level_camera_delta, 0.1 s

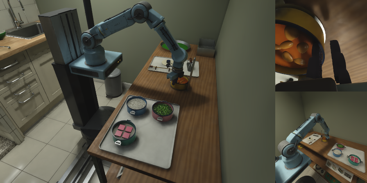R 250 603 881, 1 100 1, -75 1 -66, 14. Camera 659, 0 61 79, 100 0 0

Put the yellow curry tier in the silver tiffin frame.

R500497501
